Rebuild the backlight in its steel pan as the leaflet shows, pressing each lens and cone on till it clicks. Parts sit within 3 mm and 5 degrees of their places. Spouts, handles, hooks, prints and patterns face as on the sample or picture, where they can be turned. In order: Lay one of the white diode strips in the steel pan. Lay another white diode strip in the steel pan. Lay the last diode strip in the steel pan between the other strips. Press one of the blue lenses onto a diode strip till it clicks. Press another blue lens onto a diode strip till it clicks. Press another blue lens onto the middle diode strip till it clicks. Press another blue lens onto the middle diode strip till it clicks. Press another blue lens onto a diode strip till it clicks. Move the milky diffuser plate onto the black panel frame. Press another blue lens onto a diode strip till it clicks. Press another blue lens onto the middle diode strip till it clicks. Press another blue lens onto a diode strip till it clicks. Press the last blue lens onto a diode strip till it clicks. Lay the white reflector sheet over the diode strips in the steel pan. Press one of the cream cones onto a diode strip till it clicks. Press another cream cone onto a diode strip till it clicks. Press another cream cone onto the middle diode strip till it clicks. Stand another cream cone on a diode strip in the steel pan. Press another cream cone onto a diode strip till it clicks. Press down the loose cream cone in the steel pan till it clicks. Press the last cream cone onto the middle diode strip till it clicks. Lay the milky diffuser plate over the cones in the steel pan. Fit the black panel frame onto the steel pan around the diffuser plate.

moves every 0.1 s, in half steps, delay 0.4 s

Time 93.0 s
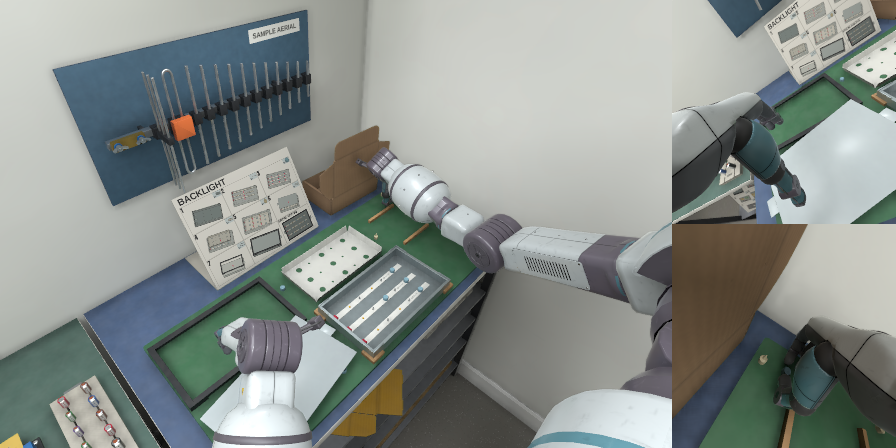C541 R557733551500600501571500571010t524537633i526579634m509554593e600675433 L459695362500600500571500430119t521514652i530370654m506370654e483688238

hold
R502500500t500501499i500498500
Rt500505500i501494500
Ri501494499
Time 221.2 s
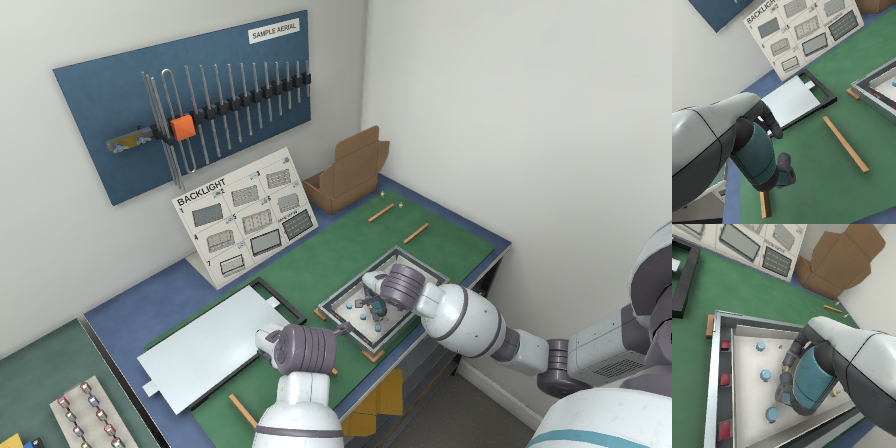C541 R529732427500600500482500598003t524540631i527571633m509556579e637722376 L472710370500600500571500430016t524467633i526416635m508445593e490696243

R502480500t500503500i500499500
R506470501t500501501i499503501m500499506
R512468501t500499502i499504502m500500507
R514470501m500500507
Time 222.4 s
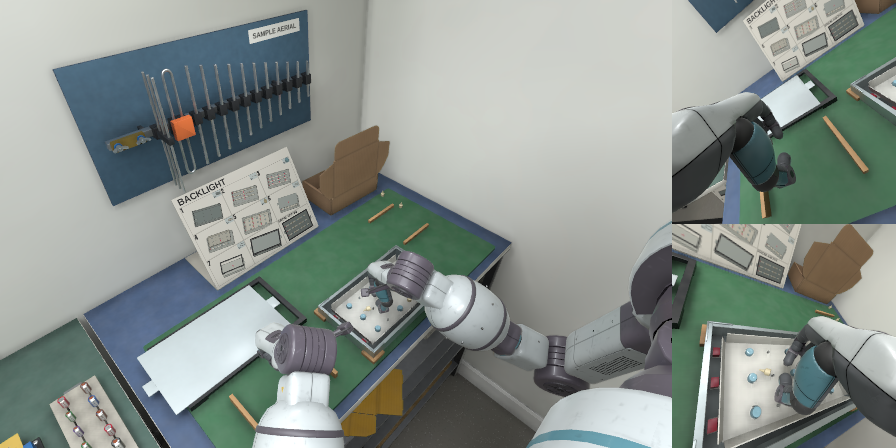C541 R532723427500600500482500598006t524540633i527577635m509554592e636722378 L472710370500600500571500430016t524467633i526416635m508445593e491696243

R510448527e487488536 L544510546509514488500
R517442549500496500500 L560514564514518483500t500502500
R525460574500494500500 L569518572515520481500t500500499i500502499m500500498
R533482593500494500500 L572518575515520479500t500501500i500501500m500501500
R535496601500494500500 L572518575515522479500t500501500m500500501
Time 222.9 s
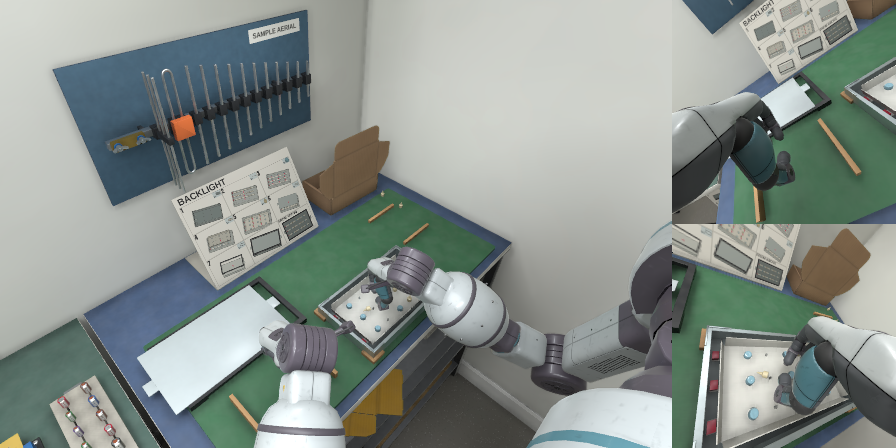C541 R532719428500600500482500598007t524539633i527578635m509554592e634721380 L475711373502600502569500427011t524464633i526420635m508445593e491697244

R535500601500494500500e536478548 L572516577516522477500t500498499i500502499m500500499
R535500601500492500500 L570516577514520477500t500499500i500501500m500499500
R535500601500492500500 L570518577514520477500t500498500i500502500m500500499
R535502601502494500500 L572520577512522476500i500499501m500500501
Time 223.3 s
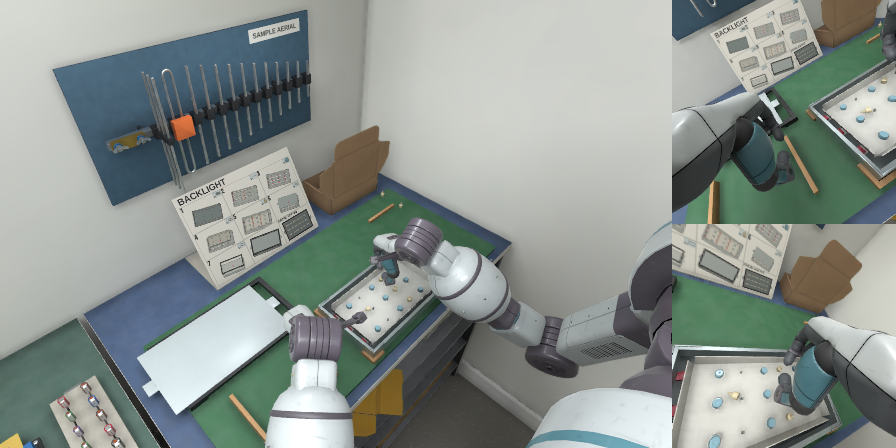C541 R537710443500600500478500598007t524539633i527578635m509554592e635717389 L490714388517598511557499418009t524463633i526422635m508446592e496703253

R535502601501494502500 L570520577510522476500
R535500601501494502500 L564518573510520478500
R535500601502494500500 L558518566509516480500i500499500
R535500601502492500500 L544518548506512483500
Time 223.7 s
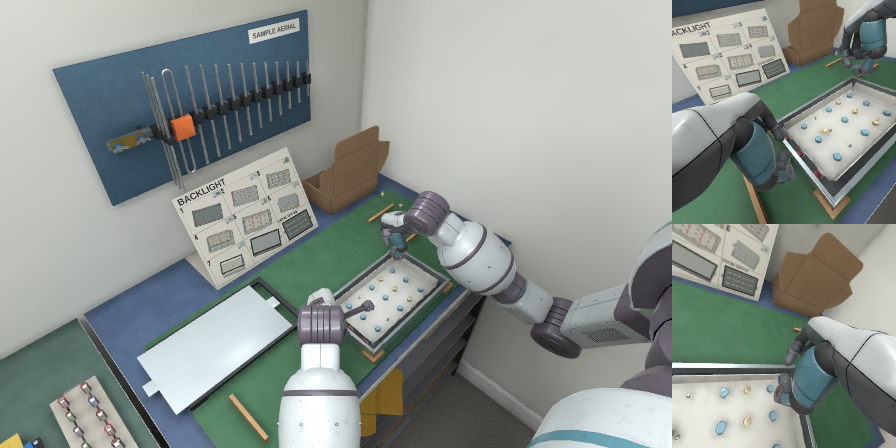C541 R544710465501600499473501596007t524539633i527578635m509554592e642712400 L506717405535592516543500410008t524463633i526423635m508445592e502707265

R535502601500492502500 L527516531505508489500
R535500601501494502500e518466544 L511508515
R535500601502494500500
R535502601502494500500 L500502498500500500500
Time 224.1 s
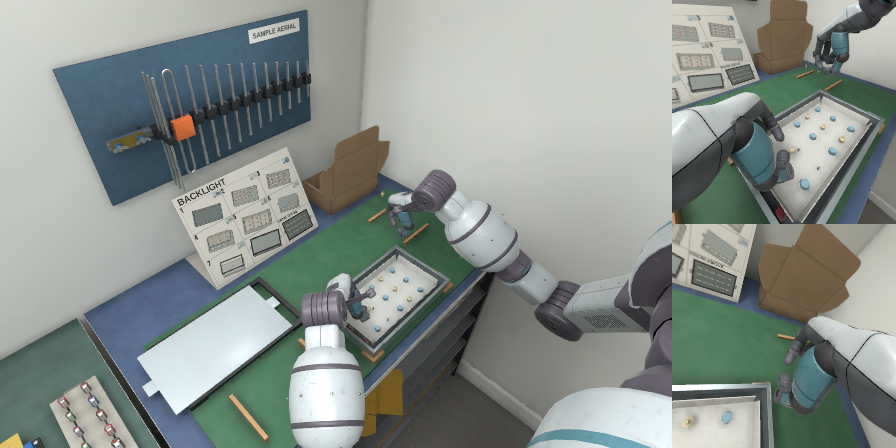C541 R552710488501600500468501595007t524539633i527578635m509554592e647707409 L521721421552584515529500404008t524462633i526422635m508446593e506710278

R535502601502494500500 L500502498
R532502596502494500500
R530500588502494500500
R521502565502496500500
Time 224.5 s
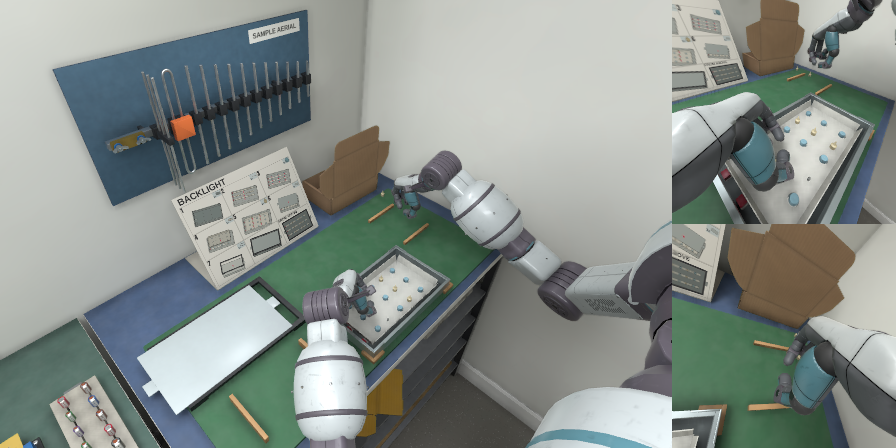C541 R559710510501600499463501593007t524539633i527578635m509554592e650699419 L525723426557581515526500403008t524462633i526422635m508446593e508710282

R514500543502498500500
R506502518502498500500
R501500504
hold
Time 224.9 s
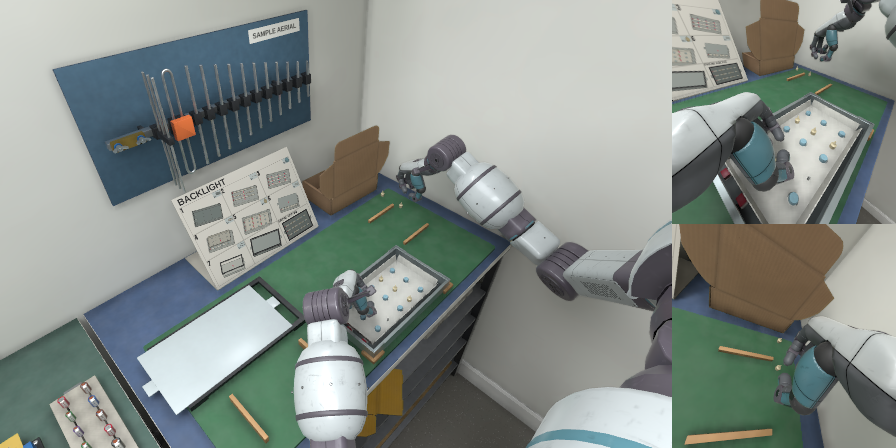C541 R566710531501600499459501591007t524539633i527578635m509554592e650691427 L525723425557581515525500403008t524462633i526422635m508446593e508710282

hold
hold
hold
hold
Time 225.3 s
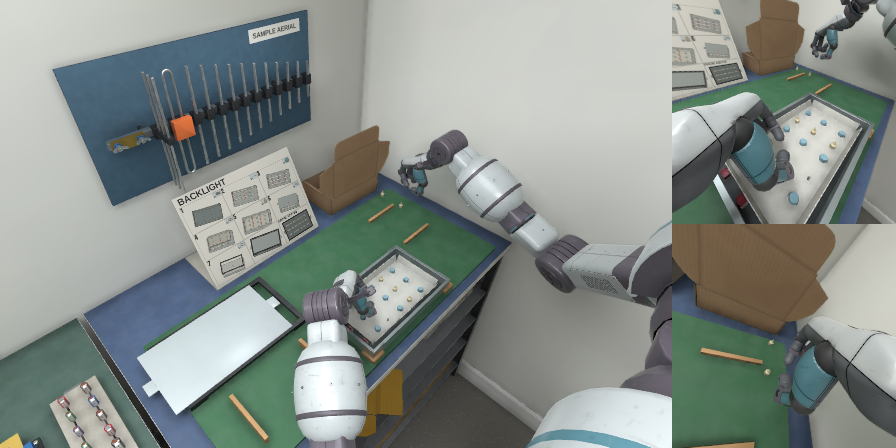C541 R568710537500600500457500590007t524539633i527578635m509554592e649689430 L525723425557581515525500403008t524462633i526422635m508446593e508711282

R498502500
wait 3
L500514500
L502530499
L503534497
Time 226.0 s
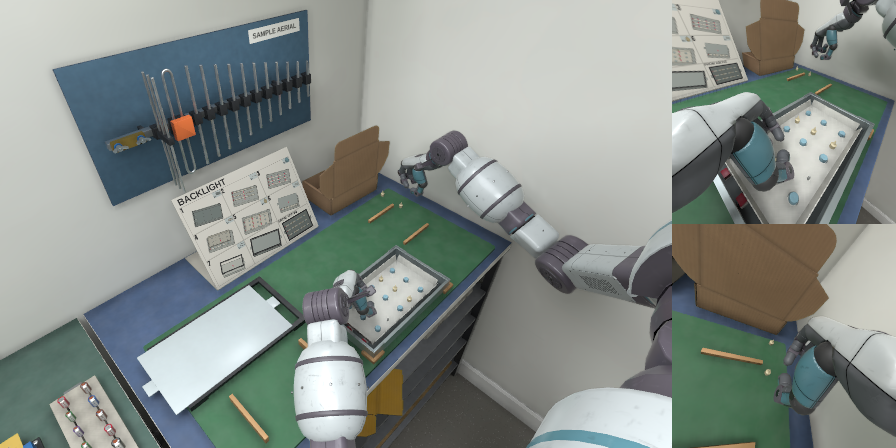C541 R568710537500600500457500590007t524539633i527578635m509554592e649689430 L525723425557581515525500403008t524462633i526422635m508446593e508711282

L502528499
L500526500
L500522500
L500512500
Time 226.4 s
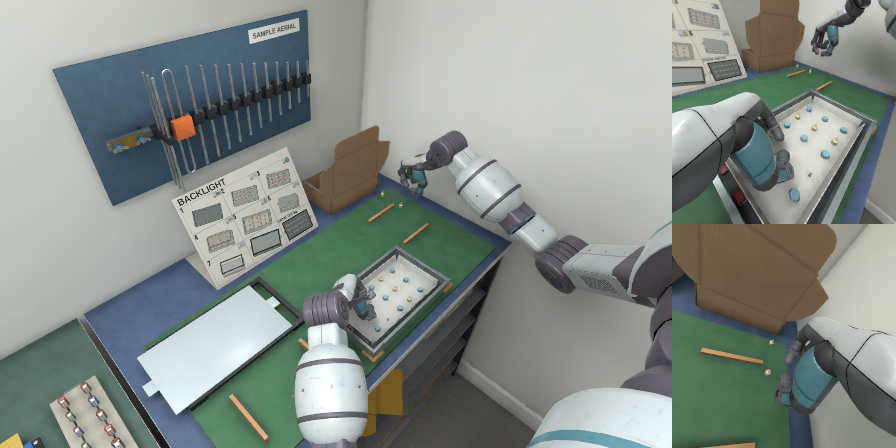C541 R568710537500600500457500590007t524539633i527578635m509554592e649689430 L525727425557581515525500403008t524462633i526422635m508446593e509711281

hold
R500502500
Lt499501501i499500500
hold
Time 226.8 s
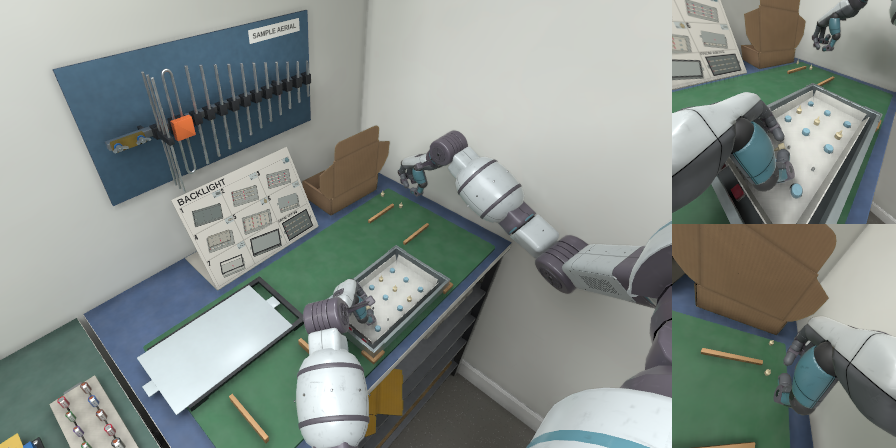C541 R568710537500600500457500590007t524539633i527578635m509554592e649689430 L525732425557581515525500403008t525462632i527422635m508446593e511712280

L500504500
L500502500t499500501i500501500
Lt499496501i500505500
hold
L500502500i500505500
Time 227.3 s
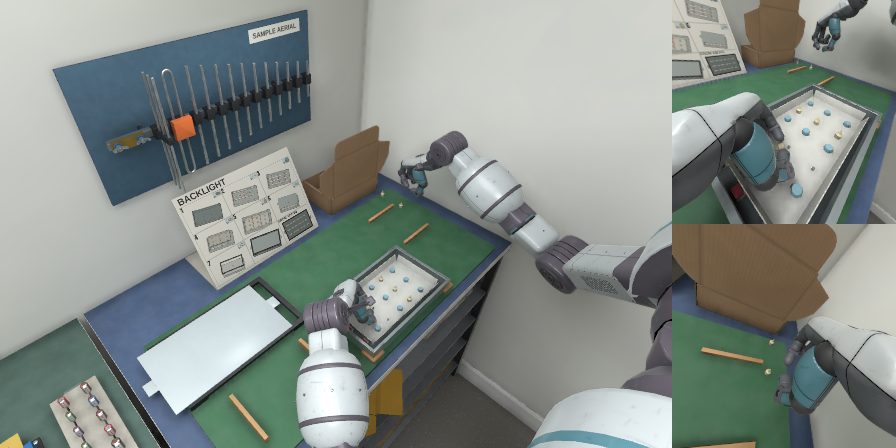C541 R568710537500600500457500590007t524539633i527578635m509554592e649689430 L525732425557581515525500403008t525462632i526422635m508446593e511712280

Lt499497500i501505500
Li501505500
Lt499501500i500501500
L500502500500502500500t499499499i500501499m500500499
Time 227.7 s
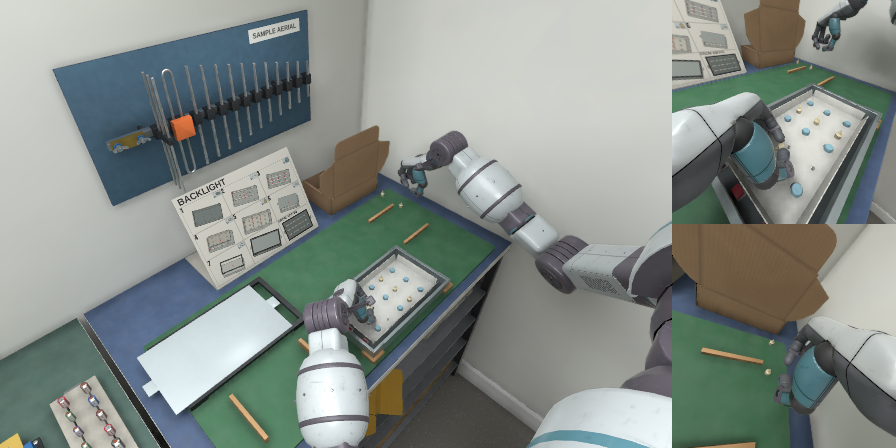C541 R568710537500600500457500590007t524539633i527578635m509554592e649689430 L525731425557581515525500403003t525459633i527425635m508446593e510712280

Lt500497498i501503497m500501496
L500502500t500496498i501504497
L500500500m500500496
L500486500t500495499i500504499m500500496
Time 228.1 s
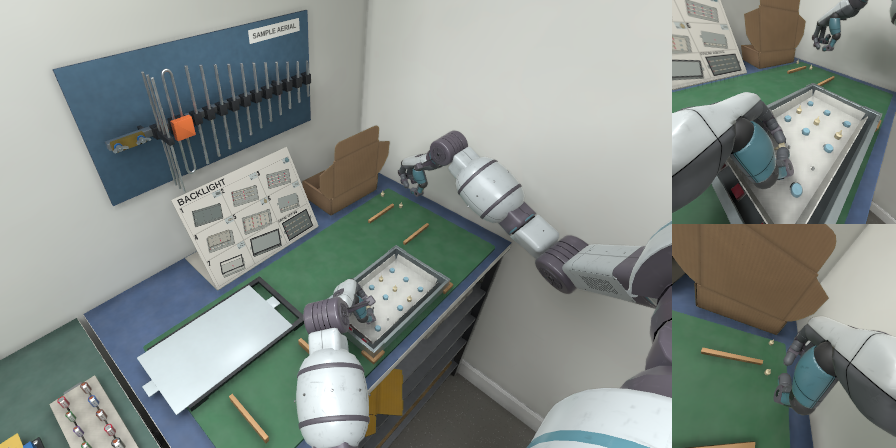C541 R568710537500600500457500590007t524539633i527578635m509554592e649689430 L525731425557581515525500403000t525458633i527429636m508446593e510712280

L500468502t500497500i500503500m500500496
L497446503499500504500t500499500i500501500m500500496
L494434509498502510500t500498499i500502500
L485448519495504519500t500498499m500499498
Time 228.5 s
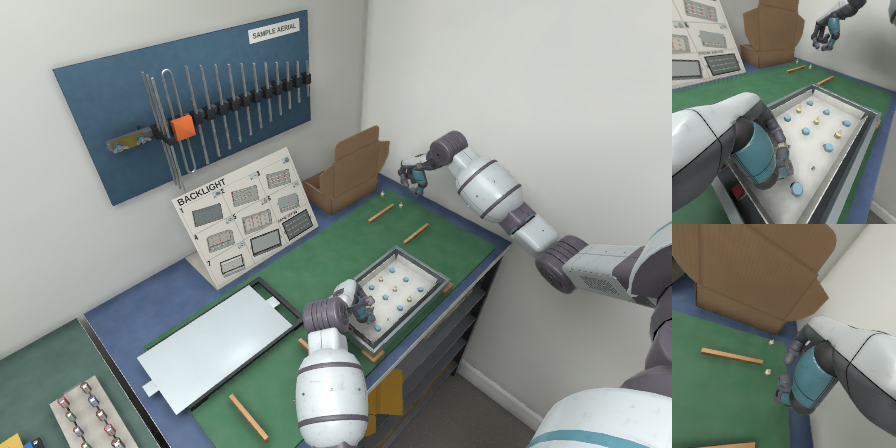C541 R568710537500600500457500590007t524539633i527578635m509554592e649689430 L525732425557581514525500403000t525457632i528430634m509446589e510712280

L479476528493506529500t500497499i500503499
L473492533491506535500i500502499m500499499
L473496535493506537500
L473496533493506537500t501497499i501503499
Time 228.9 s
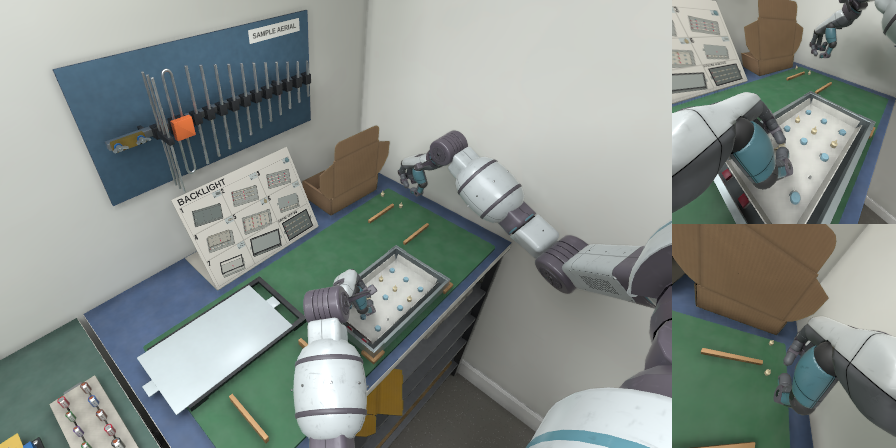C541 R568710537500600500457500590007t524539633i527578635m509554592e649689430 L524721426554583514524500403000t524457633i527430635m509446584e507709283

L474498531493506537500i501503498m500500499
L473498533495506536500t501496499i501504498m500500498
L473500533495506536500t501496498m500500497
L473498533495506538500t501495498i501505498
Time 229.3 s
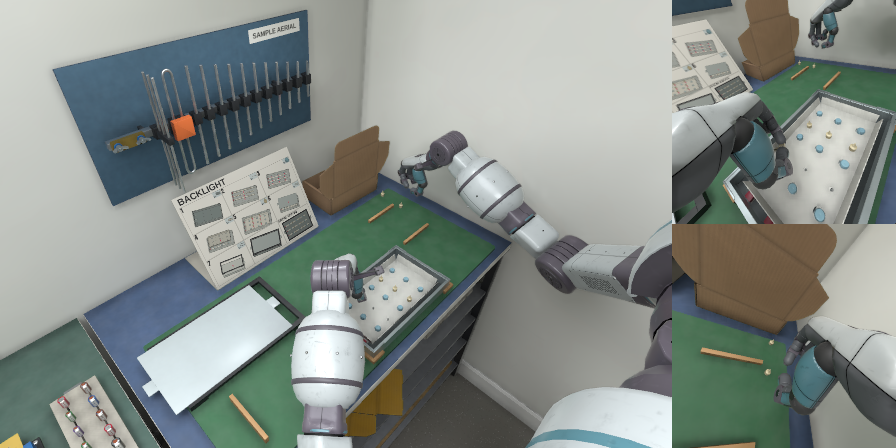C541 R568710537500600500457500590007t524539633i527578635m509554592e649689430 L518718432533594507520500402000t524457633i527430635m509445582e500703294

L473500533495506538500
L476500531497506536500t500494498
L476502531497506536500m500499499
L474500531497506538500
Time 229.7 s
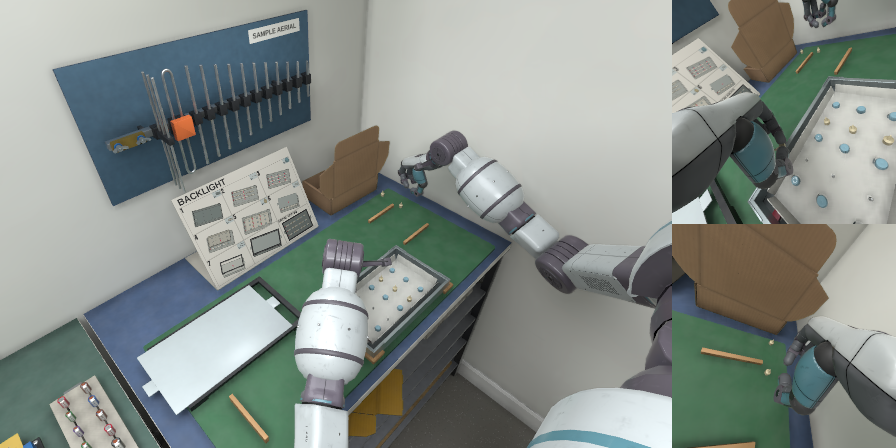C541 R568710537500600500457500590007t524539633i527578635m509554592e649689430 L511718439506600501515500401000t525456633i528430635m509445580e496696304

L474502531497506538500
L474504531497506536500
L474504531499506537500
L474504531499508537500t501495498
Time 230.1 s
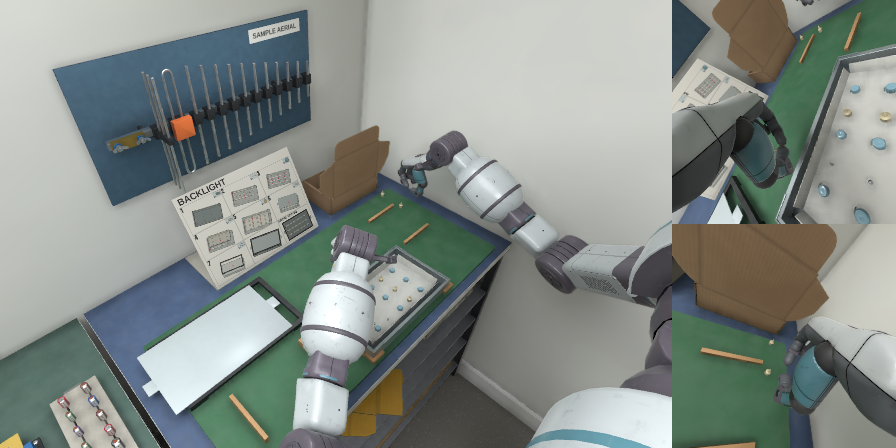C541 R568710537500600500457500590007t524539633i527578635m509554592e649689430 L503718446478598498511500401000t525456633i528430636m509444579e494691312

L474504529499506537500i500506497e496480526
L472508528499506537500t501496498i500505497
L474514529500506535500t501495498
L477528525501506531500
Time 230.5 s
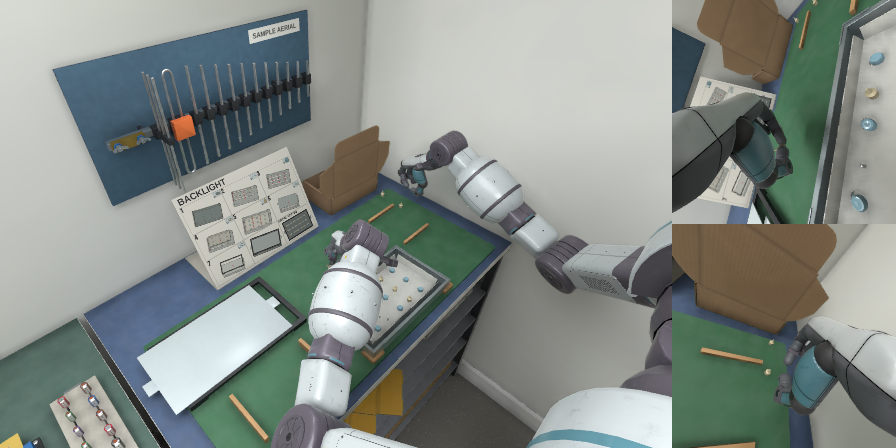C541 R568710537500600500457500590007t524539633i527578635m509554592e649689430 L496718452452588497507500400000t525456633i528430636m509444578e493686319

L483542520502506525500
L489548512501504515500i501506497
L495540503501502506500
L498522500i501505497
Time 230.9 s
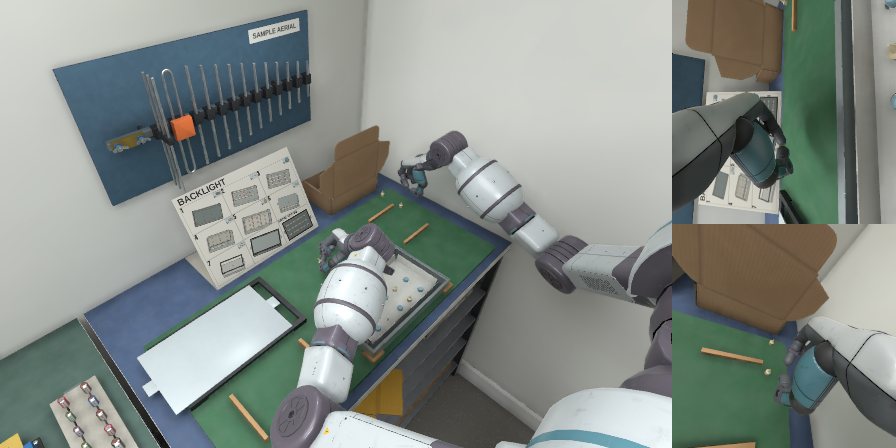C541 R568710537500600500457500590007t524539633i527578635m509554592e649689430 L489719459430571498502499400000t525456633i527430636m509444578e493682325

Lt500497499i500503499m500500501
L500502500t500498499m500501503
Lm500501504
hold
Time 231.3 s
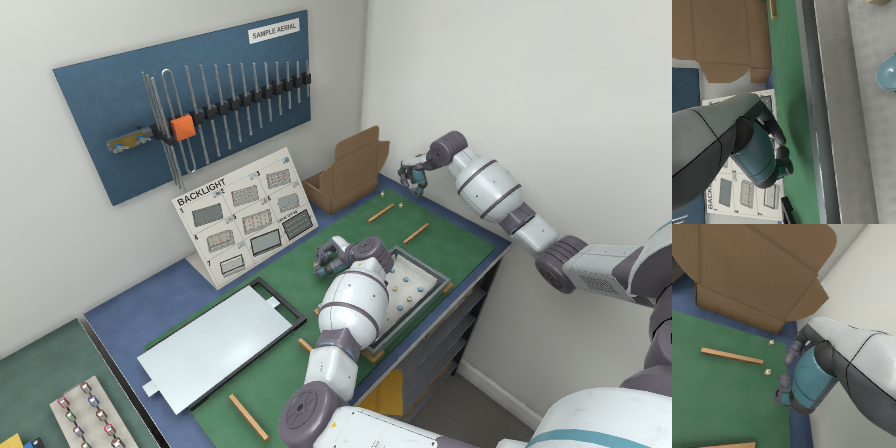C541 R568710537500600500457500590007t524539633i527578635m509554592e649689430 L486728462421562500500499400000t525456633i527430636m509444578e496684327

Lm500500502
L500502500
L500508500
L500514500
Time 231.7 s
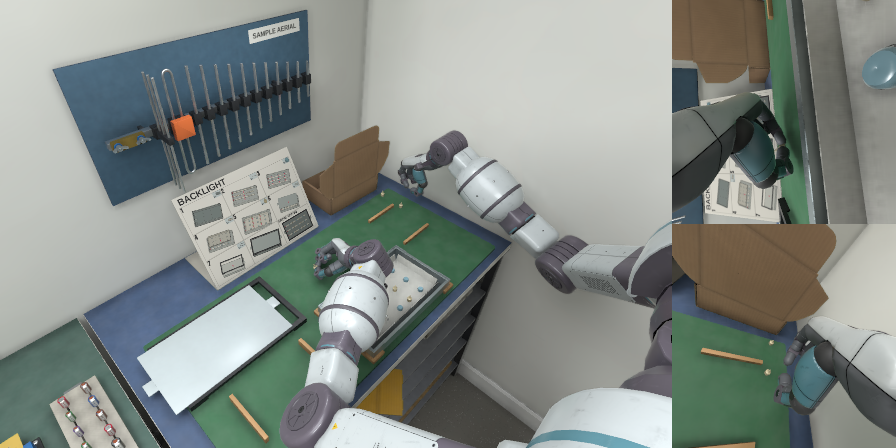C541 R568710537500600500457500590007t524539633i527578635m509554592e649689430 L486729462421562500499500400000t525456633i527430636m509445581e497684326

L500514500
L502510500t500499499i500501499
Lt500499500i500500501
Lt500501500i500499500
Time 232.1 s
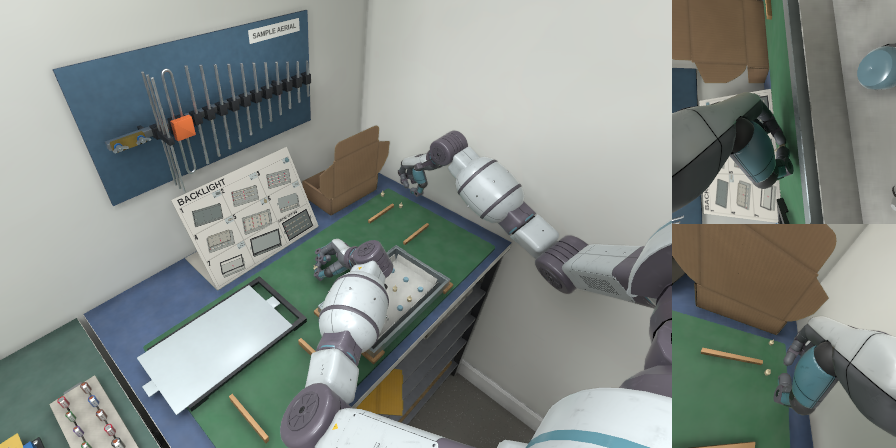C541 R568710537500600500457500590007t524539633i527578635m509554592e649689430 L486730462421562500499500400000t525456633i527430636m509445583e497685326

hold
Lt500501500i500498500
L502510500t500501500
Lt500505500i499493501
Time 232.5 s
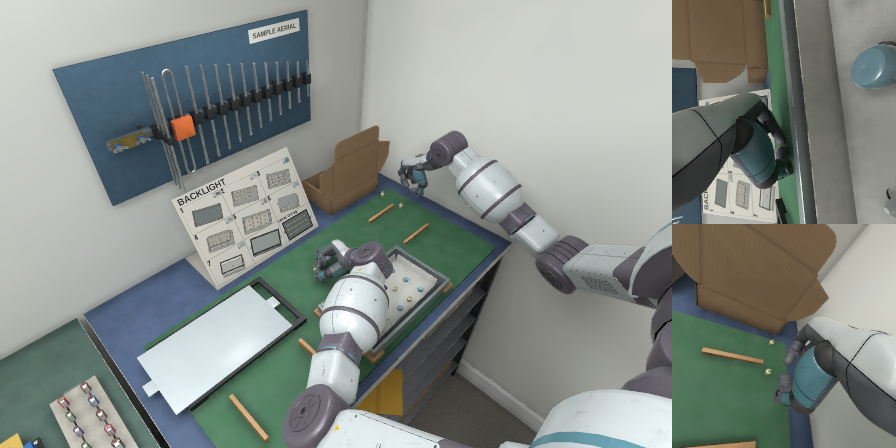C541 R568710537500600500457500590007t524539633i527578635m509554592e649689430 L486730462421562501499500400000t525457633i527430636m509445583e497685326

Lt500509500i498488501m500501504
Lt500509501i498487501m500502505
Lt500507500i498488501m500500507
Li498491502m500500506
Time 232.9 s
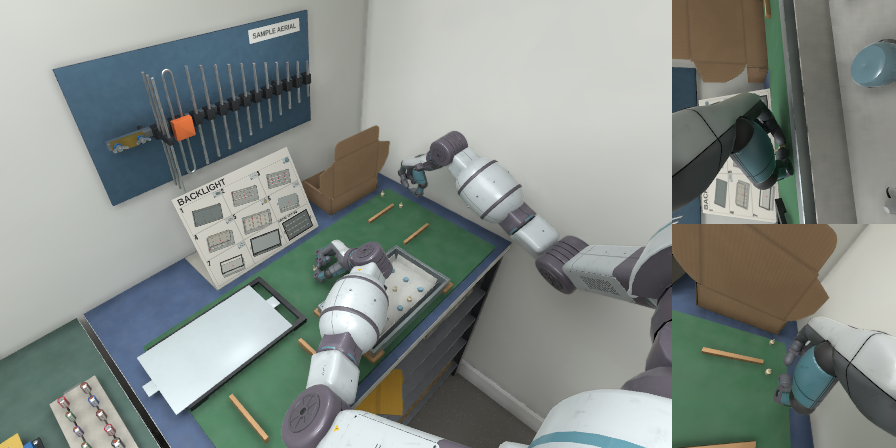C541 R568710537500600500457500590007t524539633i527578635m509554592e649689430 L485731462421562501499500400001t525458633i527430635m509445583e497685326

Lt501498501i500498502
Lt501499500i500499501
Lt501497499i500502500m500500498
Lt501495498i501505499m500500496
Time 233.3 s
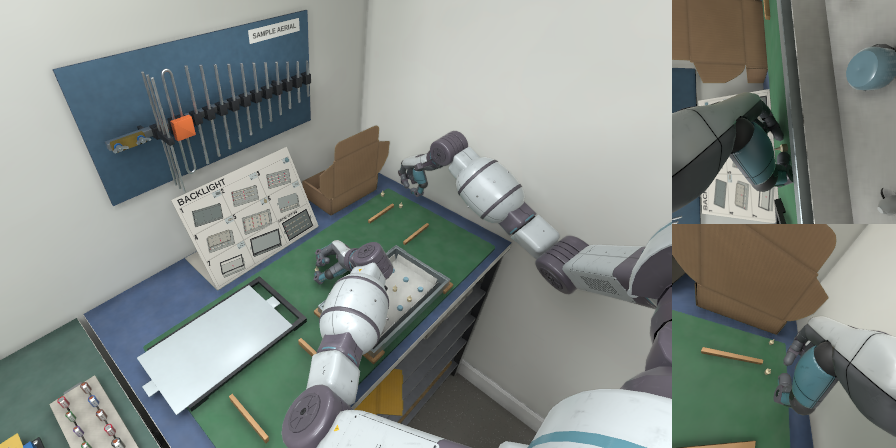C541 R568710537500600500457500590007t524539633i527578635m509554592e649689430 L486731462421562501499500400013t524466633i526420634m509446589e497685326

hold
Lm500500496
Lt500498500i500504500m500500496
Lt500498500m500500496
Lt500498500i501504499m500500496
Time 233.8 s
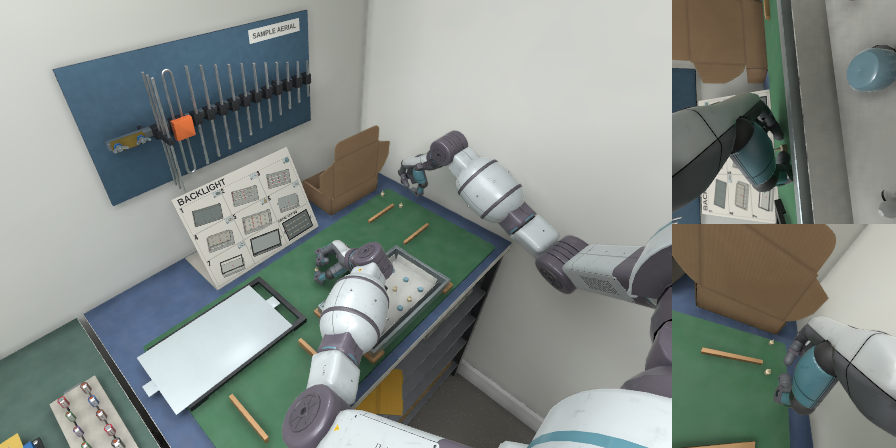C541 R568710537500600500457500590007t524539633i527578635m509554592e649689430 L486731462421562501499500400011t524464632i526421634m509446590e497685326

Lt500502502i500499501m500499508
L500502498i500498501m500499508e496494501
L508492500m500500508e497492505
L512476501t500499501i500502501e496492507
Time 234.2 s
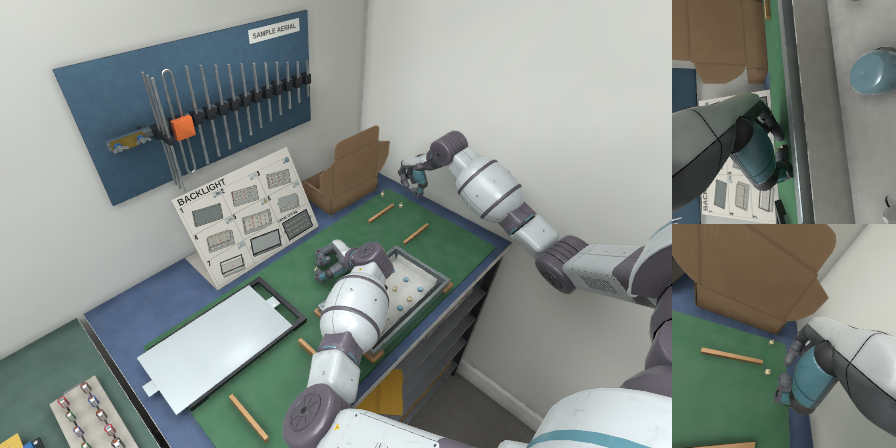C541 R568710537500600500457500590007t524539633i527578635m509554592e649689430 L486731462421562501499501400006t525460632i526422634m509446585e498685326

L514452503499500496500t500498499i500502499m500500501e490486506
L506450501499500485500t500495498i500504498m500500497
L498472500498498473500t499500500i500501500m500499500
L492494498498498465500t500499500i500502500m500500499
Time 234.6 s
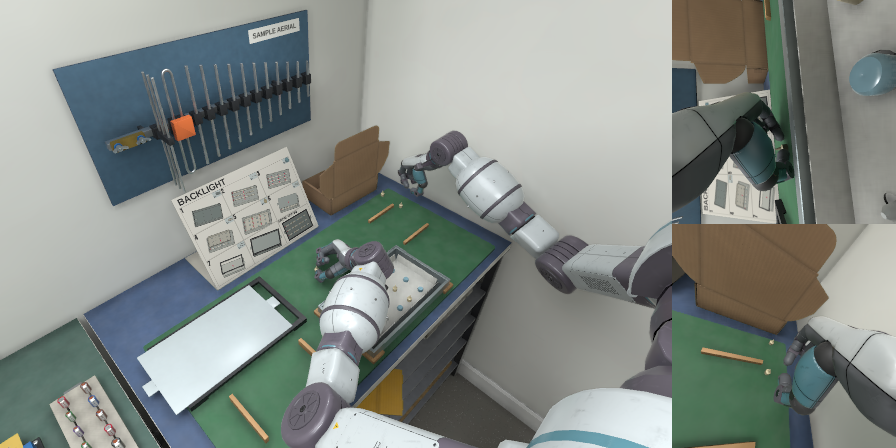C541 R568710537500600500457500590007t524539633i527578635m509554592e649689430 L487730462421562501499500400008t524462633i526421635m509445592e497684327

L490500500501500463500t500498499i500503499m500500497
L487500501501500463500t500501501i500500501m500500501
L490500500499500463500i500499501
L490500500499500463500t500502501
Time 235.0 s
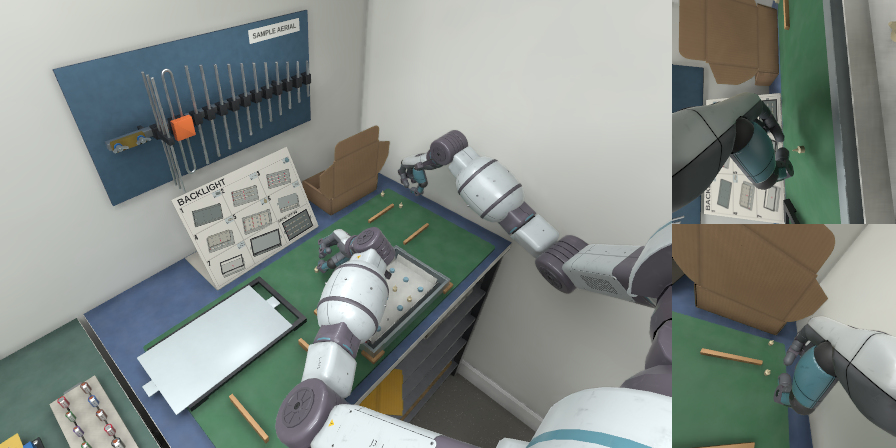C541 R568710537500600500457500590007t524539633i527578635m509554592e649689430 L489722462428570500500500400004t524459632i527424634m509446591e495682327

L490502500501500463500
L488502499499500463500
L488502499499500463500
L487502501501498463500
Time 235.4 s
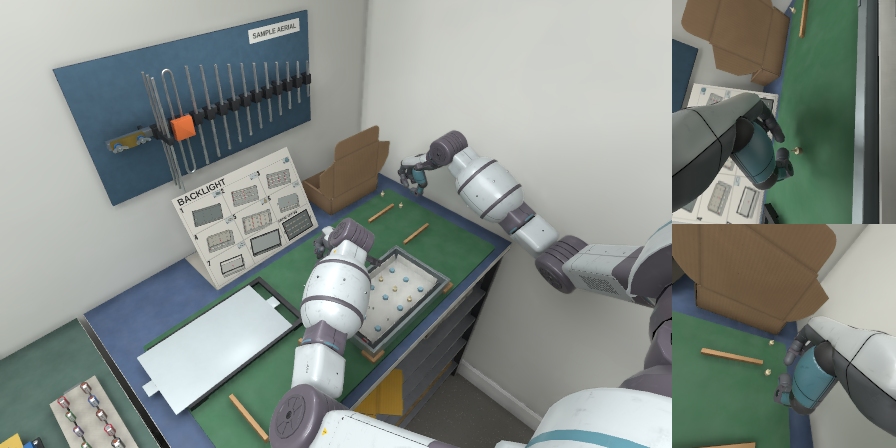C541 R568710537500600500457500590007t524539633i527578635m509554592e649689430 L487723462450587500500500400004t524459633i527424635m509446592e492681325

L490504500500498465500
L492502500501500471500
L494502501501500480500
L496502499499500487500
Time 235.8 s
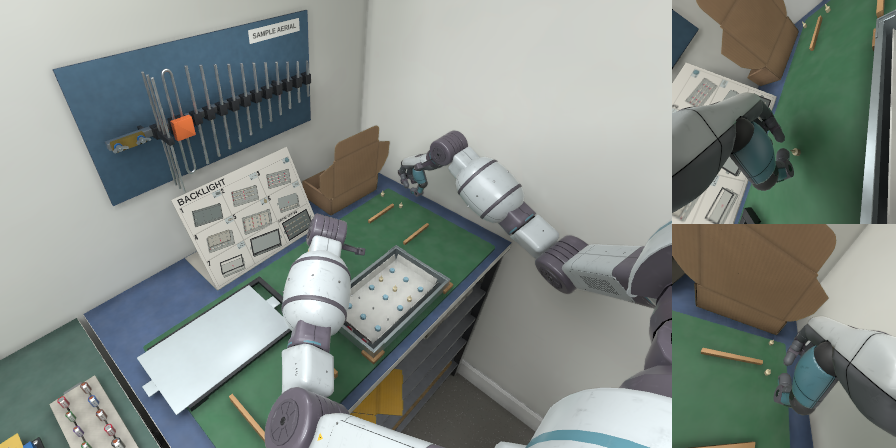C541 R568710537500600500457500590007t524539633i527578635m509554592e649689430 L486723462476597500500500400005t524460633i527424635m509445593e491681324

hold
L500500500
hold
hold
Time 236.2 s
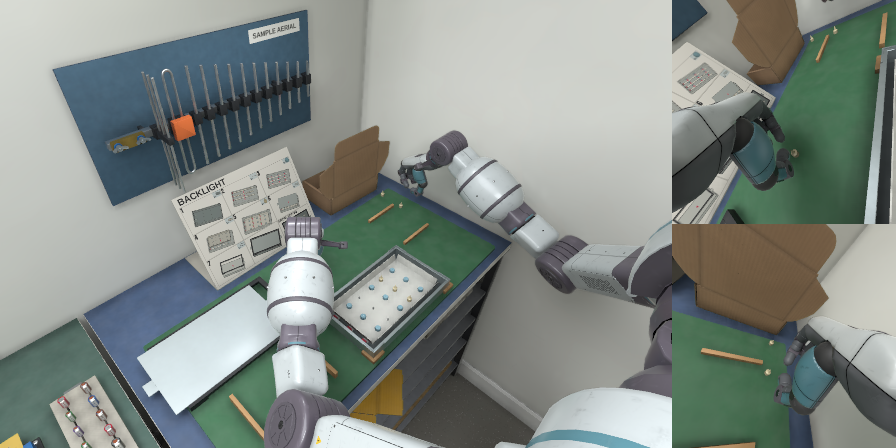C541 R568710537500600500457500590007t524539633i527578635m509554592e649689430 L485724462498600500500500400005t524460633i527424635m509445593e490680324

hold
L506516499t500501500i500499500e499502496
L511532497t500502500i500498500
L507538496
L504534499t500501500
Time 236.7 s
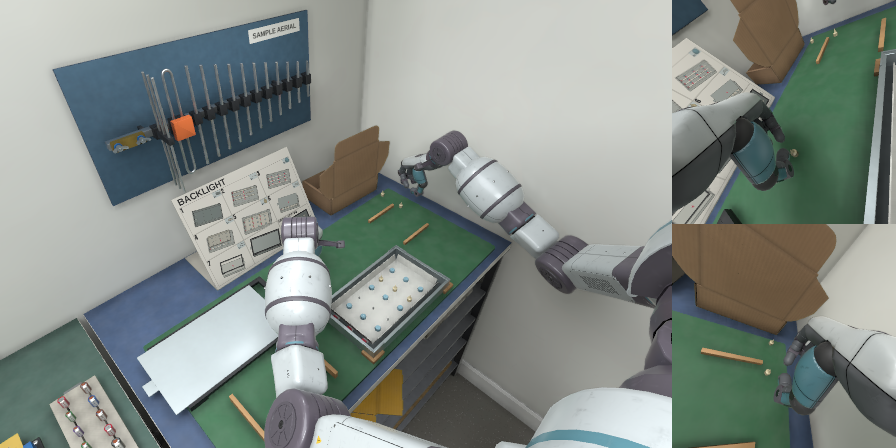C541 R568710537500600500457500590007t524539633i527578635m509554592e649689430 L485724462500600500500500400005t524460633i527424635m509445593e490680324

L502530500
L502526500
L500514500
Li499499501
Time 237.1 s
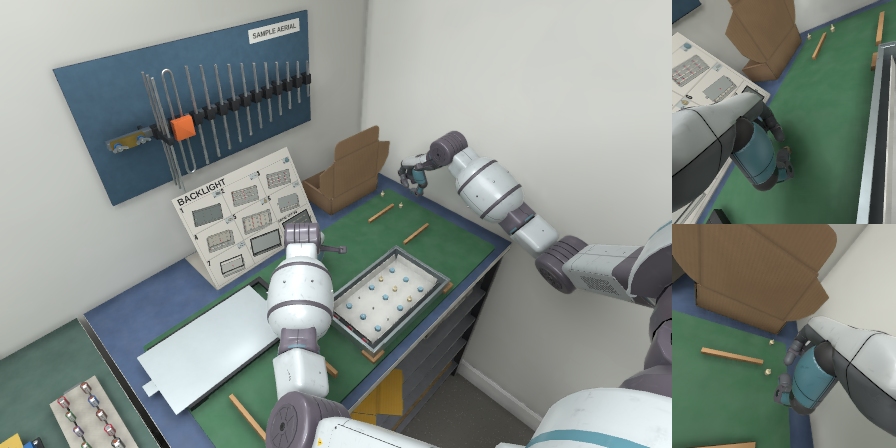C541 R568710537500600500457500590007t524539633i527578635m509554592e649690430 L487729462500600500500500400007t524461633i527422635m509445593e491682323

hold
hold
L500502498
L500496498t500498500i499500501
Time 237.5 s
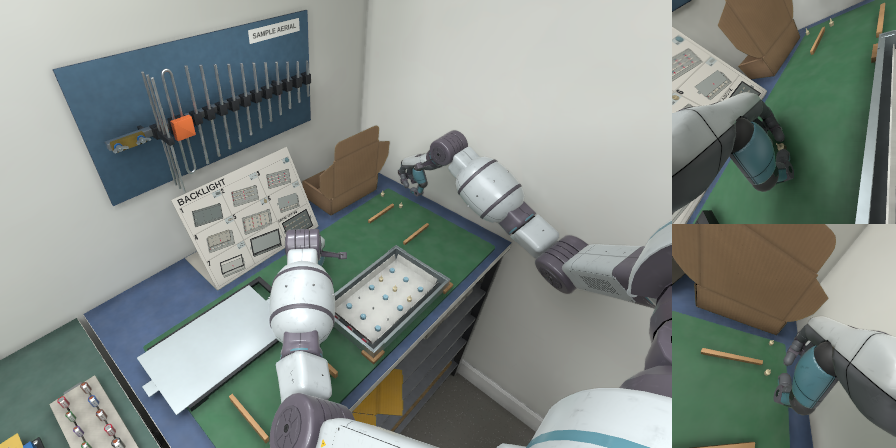C541 R568710537500600500457500590007t524539633i527578635m509554592e649689430 L487733462500600500500500400007t524462633i527423634m509445593e493683323

L498496500t500495500i500504501
hold
L500498500t500496500i501505500
Li501505500
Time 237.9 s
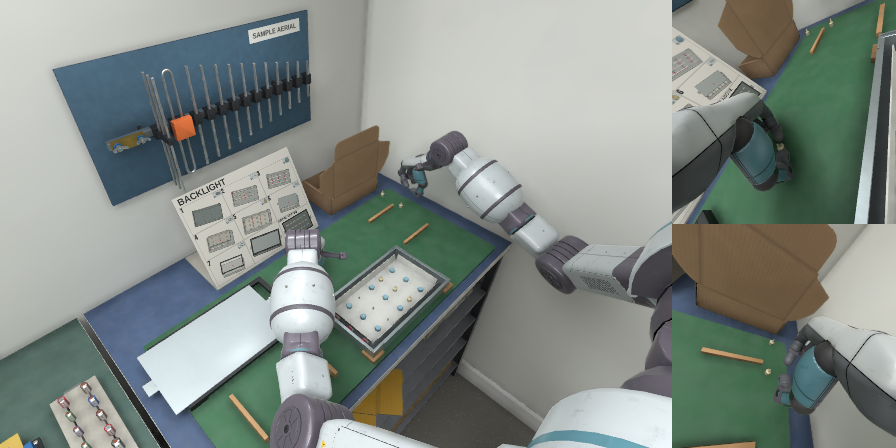C541 R568710537500600500457500590007t524539633i527578635m509554592e649690430 L487733462500600500500500400008t524462633i526422634m509445593e493683323

Lt500501500i500501499
Lt501498498i501503498m500500498
Lt501494496i501506496m500501496
L500496500t501493497
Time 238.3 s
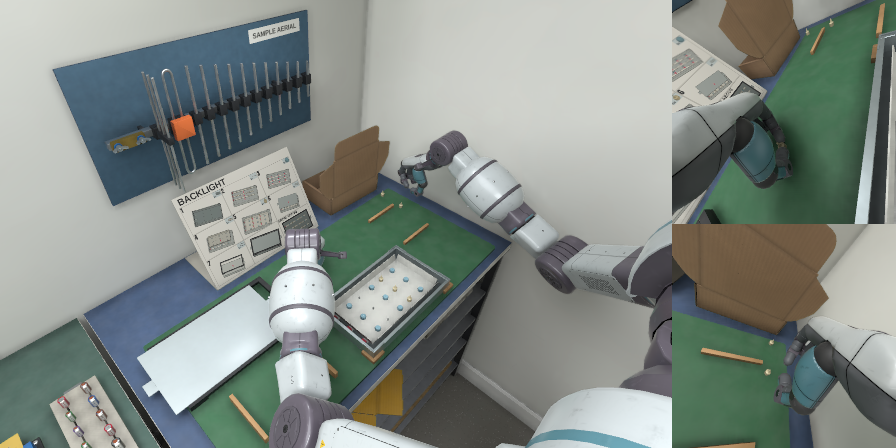C541 R568710537500600500457500590007t524539633i527578635m509554592e649689430 L487733462500600500500500400001t524457633i527426636m509445593e492683323

L500484500t501492497i501507497m500500496
L502468499m500500496
L515454487500506500500m500500496
L530450470500512500500m500500496
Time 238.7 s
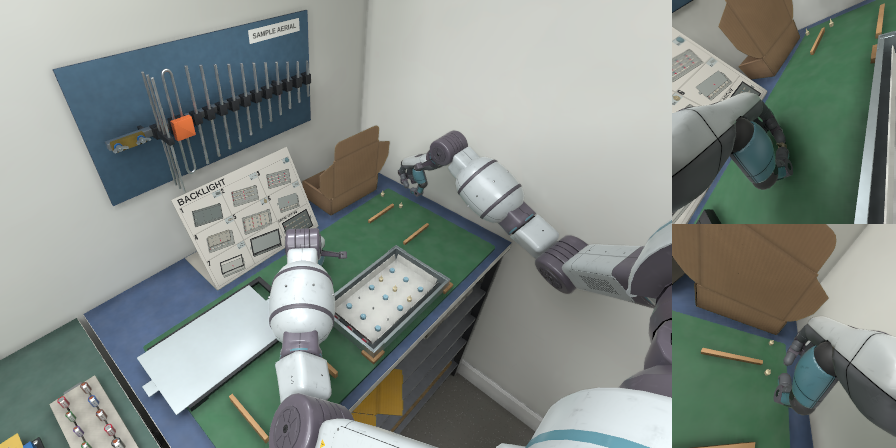C541 R568710537500600500457500590007t524539633i527578635m509554592e649689430 L487732462500600500500500400000t524457632i527428635m509446591e492683323

L551464451500518500500m500500496
L567484436499522498500
L575498430499526498500m500500497
L577500430498528500500e488516448
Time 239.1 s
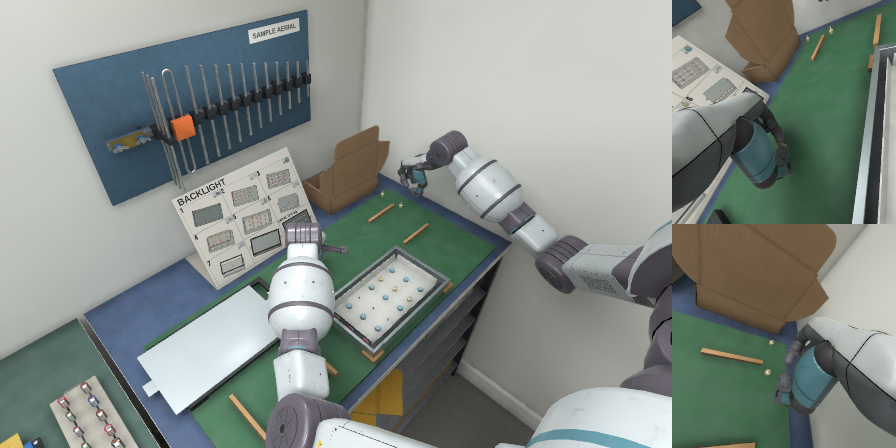C541 R568710537500600500457500590007t524539633i527578635m509554592e649689430 L488726461500600500499500400000t524456632i527428635m509446586e491682322

L577500430498528500500m500499498e487512452
L575502430499528498500
L577504428499528498500
L577502428499526498500
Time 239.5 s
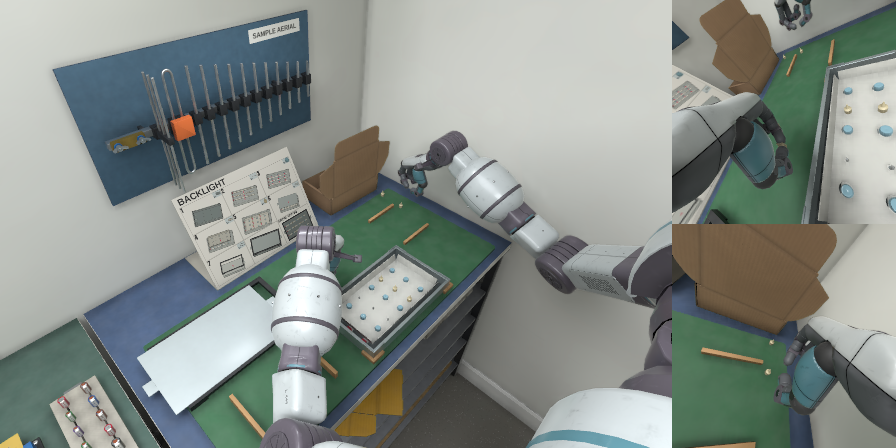C541 R568710537500600500457500590007t524539633i527578635m509554592e649689430 L502721448499600501483501401000t524456632i527428635m509446581e488686312

L574502432499526498500
L572506435499526498500
L561512443498522500500
L550520455496518499500
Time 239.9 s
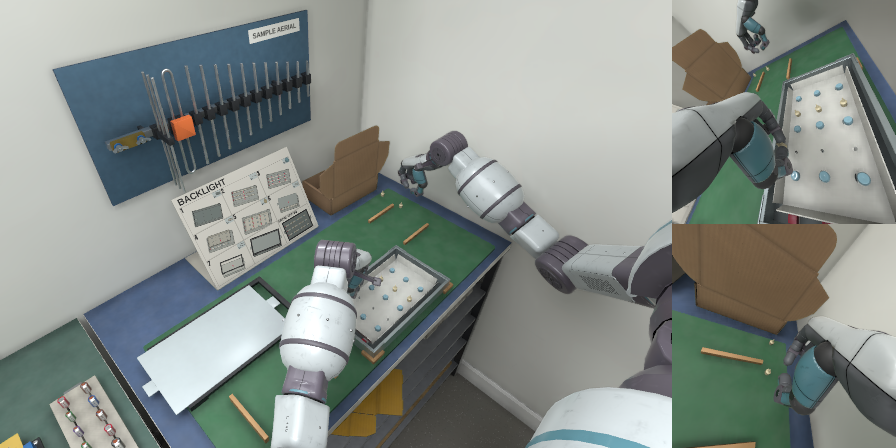C541 R568710537500600500457500590007t524539633i527578635m509554592e649689430 L518721433499600501463501407000t524456632i527428635m509445579e486689301

L529528474
L508530492499504498500
L500520498
hold
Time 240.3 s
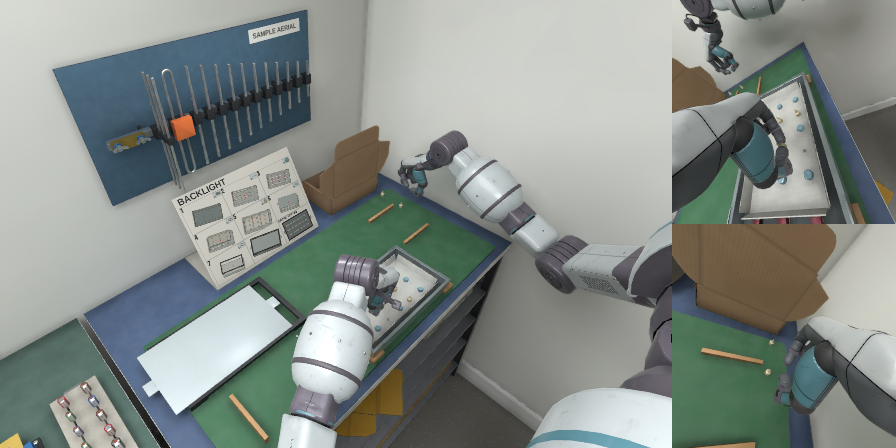C541 R568710537500600500457500590007t524539633i527578635m509554592e649689430 L534722420499600501447500415000t524456632i527428635m509445579e486692294

hold
hold
L498506501
L493512504
